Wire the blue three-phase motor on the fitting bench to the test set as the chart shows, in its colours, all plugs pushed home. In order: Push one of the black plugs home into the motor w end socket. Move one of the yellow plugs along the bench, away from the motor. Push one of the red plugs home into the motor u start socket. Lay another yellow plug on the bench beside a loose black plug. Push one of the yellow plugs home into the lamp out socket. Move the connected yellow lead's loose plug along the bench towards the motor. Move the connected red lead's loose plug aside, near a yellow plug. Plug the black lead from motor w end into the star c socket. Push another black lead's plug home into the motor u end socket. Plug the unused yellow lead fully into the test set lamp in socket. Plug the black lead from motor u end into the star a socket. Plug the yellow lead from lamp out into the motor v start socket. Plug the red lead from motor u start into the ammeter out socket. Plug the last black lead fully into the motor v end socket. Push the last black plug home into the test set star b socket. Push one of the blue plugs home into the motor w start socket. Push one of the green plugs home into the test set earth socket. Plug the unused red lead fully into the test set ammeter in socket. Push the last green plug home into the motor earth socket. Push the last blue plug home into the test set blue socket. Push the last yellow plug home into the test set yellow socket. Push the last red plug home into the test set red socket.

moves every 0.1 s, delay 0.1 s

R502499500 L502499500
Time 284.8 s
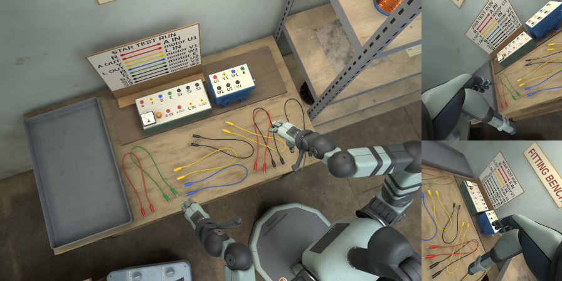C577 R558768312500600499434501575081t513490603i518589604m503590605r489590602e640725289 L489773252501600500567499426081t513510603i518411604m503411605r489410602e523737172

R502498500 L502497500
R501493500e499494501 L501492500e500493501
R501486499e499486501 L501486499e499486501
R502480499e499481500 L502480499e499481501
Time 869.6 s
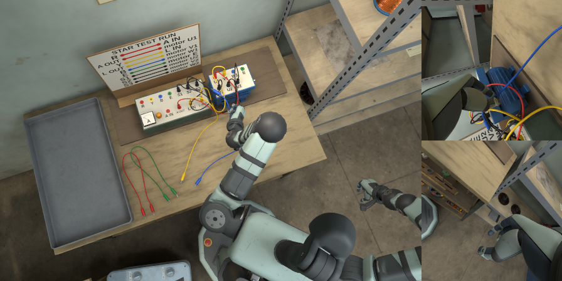C577 R644825271502594466491534594017t512519604i513560605m506536562r492534555e657712225 L518827358450567555426500432000t511464604i514457605m506462552r492464547e541726310

hold
L499499499
L498492500
L497482501501500500500
L497471501
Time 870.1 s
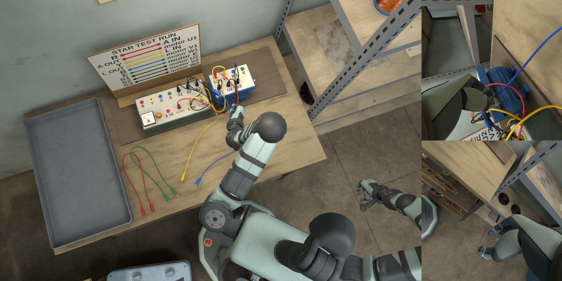C577 R644825271502594466491534594017t512519604i513560605m506536562r492534555e657712225 L518826359450567555426500432000t511464604i514457605m506462552r492464547e541725309

L496464502500501500500
L495461503498503500500
L494460503495505499500
L495459502492508498500
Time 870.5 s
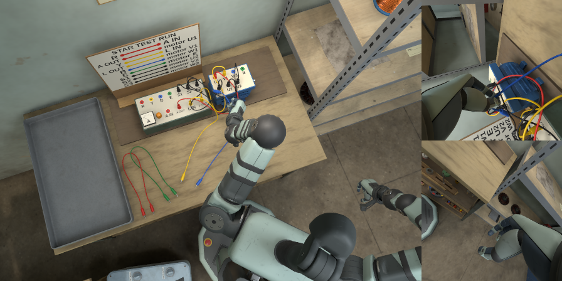C577 R644825271502594466491534594017t512519604i513560605m506536562r492534555e657712225 L516812360451567555425499434000t511464604i514458605m506462552r492464547e535710302

L497460500490512498500
L501460498490514498500
L505461494490513498500
L511466488489513498500
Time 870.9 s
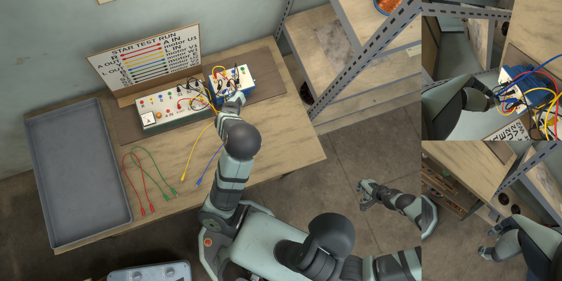C577 R644825271502594466491534594017t512519604i513560605m506536562r492534555e657712225 L516795360461576552416494447000t511464604i514458605m506462552r492464547e516693291

L517472482489513499500
L522484477489513499500
L525495474489513498500
L525505474489513498500
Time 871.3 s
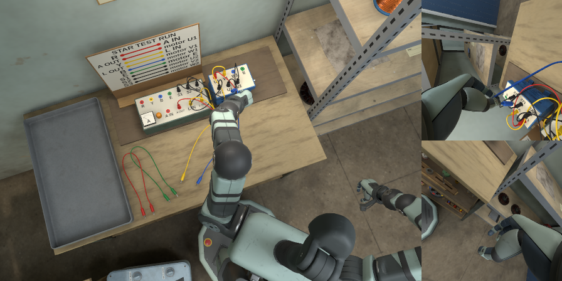C577 R644825271502594466491534594017t512519604i513560605m506536562r492534555e657712226 L524783352473585546407489466000t511464604i514458605m506462552r492464547e511687279

L524511475489513498500
L523515476489512498500
L523518476489512498500
L522520477489513497500
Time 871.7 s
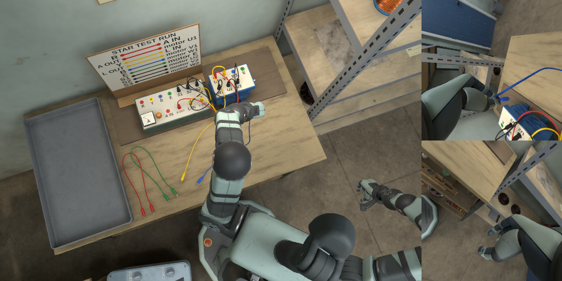C577 R644825271502594466491534594017t512519604i513560605m506536562r492534555e657712226 L535787341483592536402487487000t511464604i514458605m506462552r492464547e511687280

L520523479489513497500
L519525481490513498500
L518527482490513498500
L517529483489513498500
